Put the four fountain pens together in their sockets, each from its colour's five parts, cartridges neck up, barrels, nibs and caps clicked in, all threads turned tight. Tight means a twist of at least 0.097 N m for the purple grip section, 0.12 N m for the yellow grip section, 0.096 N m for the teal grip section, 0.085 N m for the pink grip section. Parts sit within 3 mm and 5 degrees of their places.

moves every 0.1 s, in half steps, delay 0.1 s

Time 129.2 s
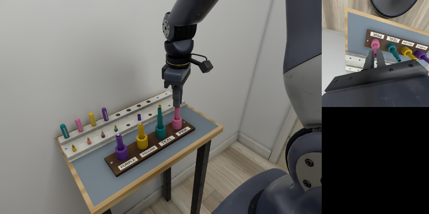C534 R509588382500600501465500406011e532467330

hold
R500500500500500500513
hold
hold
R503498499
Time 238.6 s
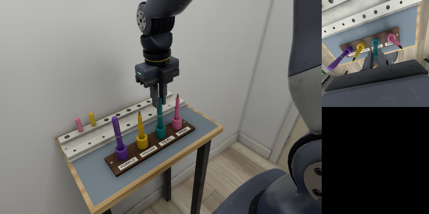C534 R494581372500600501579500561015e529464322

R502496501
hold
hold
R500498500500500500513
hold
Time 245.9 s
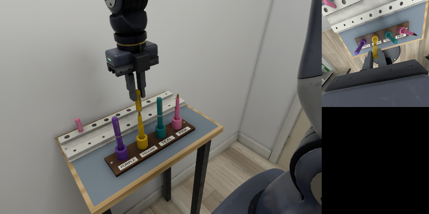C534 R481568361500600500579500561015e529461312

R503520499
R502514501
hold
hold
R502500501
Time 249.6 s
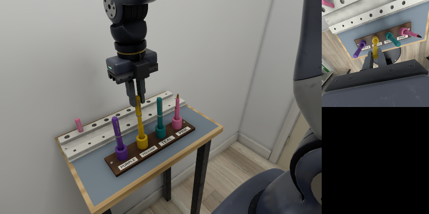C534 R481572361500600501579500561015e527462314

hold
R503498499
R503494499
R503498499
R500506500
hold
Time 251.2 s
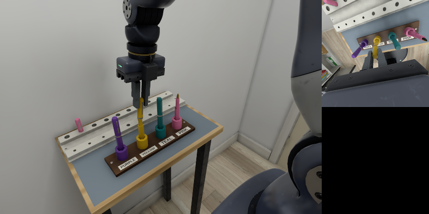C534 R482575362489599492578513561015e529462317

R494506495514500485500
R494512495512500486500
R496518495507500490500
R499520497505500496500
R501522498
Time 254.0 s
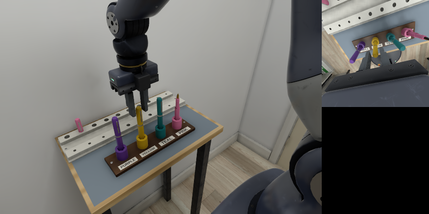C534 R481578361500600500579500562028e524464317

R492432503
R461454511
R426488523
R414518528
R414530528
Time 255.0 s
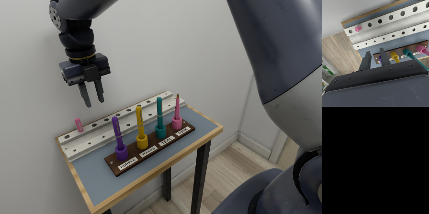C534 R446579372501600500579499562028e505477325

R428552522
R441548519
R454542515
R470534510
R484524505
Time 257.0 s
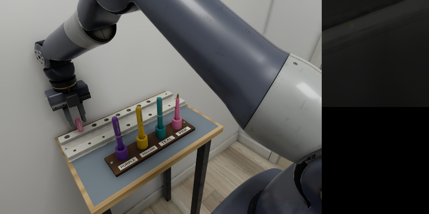C534 R428601378500600500579500562028e487501335

hold
R502498501502500501472
hold
hold
R503498499
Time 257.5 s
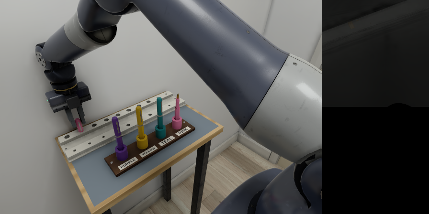C534 R428602378500600501579500562016e487501334

hold
hold
R503480499
R507460499
R530448502
R556444504
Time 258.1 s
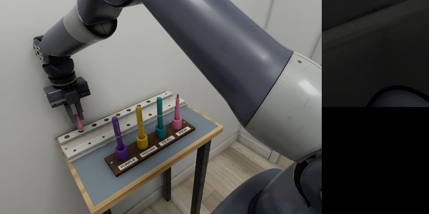C534 R429597378500600501579500562015e488499334

R577442503
R588448504
R594454505
R596456506
R594458505
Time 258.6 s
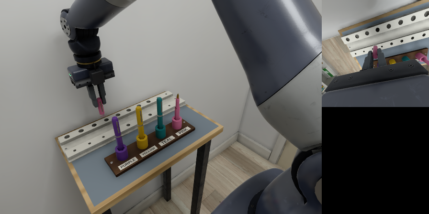C534 R451583379499600501579500562015e503481331

R597460504
R597462504
R596464506
R596466506
R597466504
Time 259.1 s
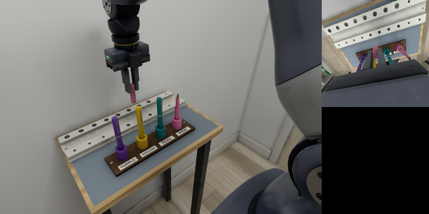C534 R477573381499600501579500562015e521469326

R598468505
R596472506
R585480505
R574486504
R553496502
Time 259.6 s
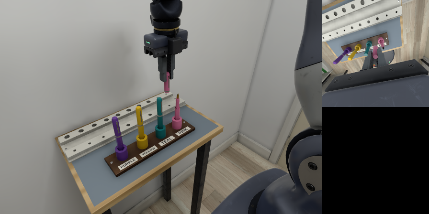C534 R502565382499600501579500562015e535462319

R533504501
R515506501
hold
hold
R501498498
R503500499
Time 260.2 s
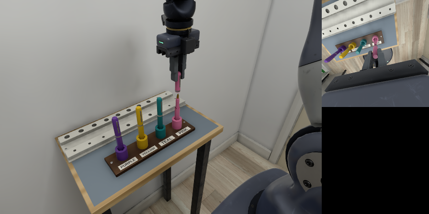C534 R508566383500600501579499562015e538461318

R503508499
R500516500
R500522500
R501524498
R503520499
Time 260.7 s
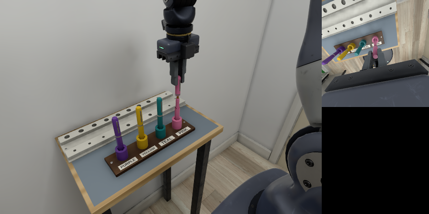C534 R509570383500600501579499562015e537461320

R502514501
hold
hold
R501496498
R501492498
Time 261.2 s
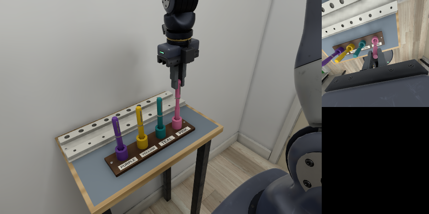C534 R509572383500600501579499562015e537462321

R501496498
R500506500
hold
hold
hold
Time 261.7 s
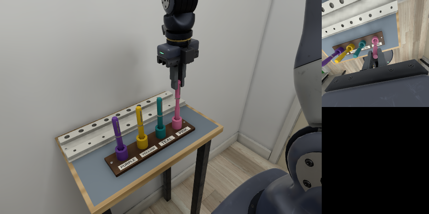C534 R509573383500600501579499562015e537462321

hold
hold
R500500500
hold
hold
R501500498
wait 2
R505502503492500507500
R512506508484500519500
R512508508486500518500
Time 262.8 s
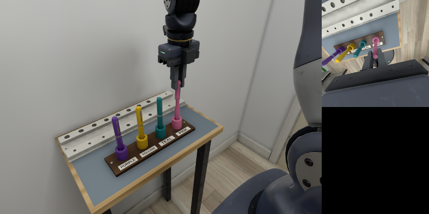C534 R509573383496600497579505562015e537463323

R507508504
R502506501
hold
R502500501500500500500
hold
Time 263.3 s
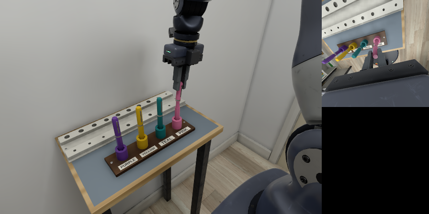C534 R510575384490599492578513561015e538464326

hold
R497502496508500493500
R493506492513500484500
R493512492513500484500
R496518495507500490500
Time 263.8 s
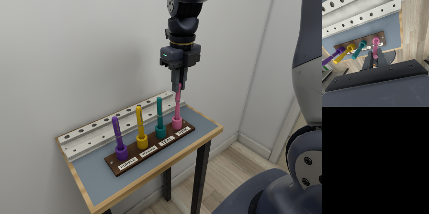C534 R509576383497600498579504562015e537464325

R499520497
R501522498
R501522498500500500500
R500522500
R500518500
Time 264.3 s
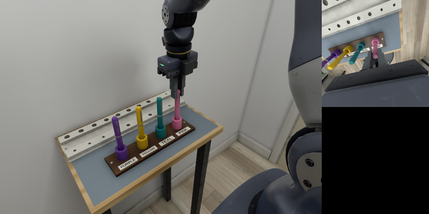C534 R508581383500600500579500562015e534465326

R501518498
R501510498
R501502498
R501498498
R501496498
hold
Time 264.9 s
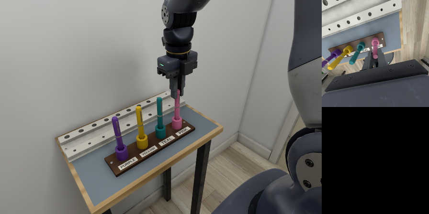C534 R508581383500600500579500562015e534465326

hold
R500498500500500500513
hold
R501500498
hold
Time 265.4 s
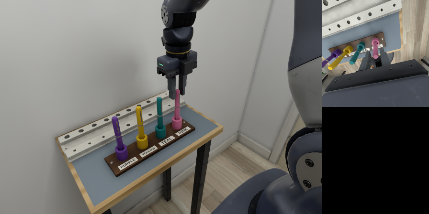C534 R508581383500600500579500562028e534465326

hold
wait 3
R500486500
R500470500
R503458499
R504450497
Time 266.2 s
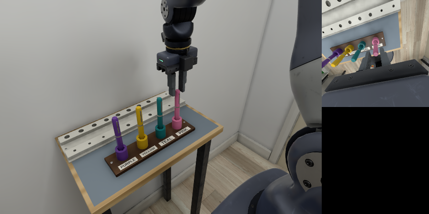C534 R508577382500600500579500562028e535464325

R511442488
R520438474
R527446464
R529462465
R523478473
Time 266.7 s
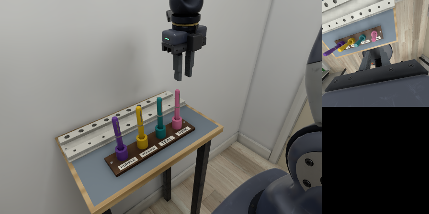C534 R513562377500600501579500562028e541459313

R514488482
R506496492
hold
hold
hold
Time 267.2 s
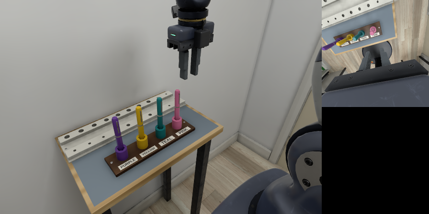C534 R515560374500600500579500562028e544457307

hold
hold
hold
hold
hold
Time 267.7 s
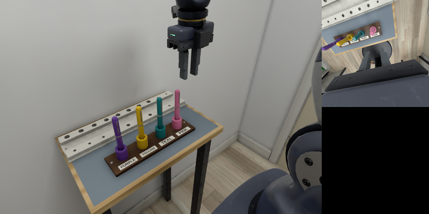C534 R515560374500600500579500562028e544457308

done
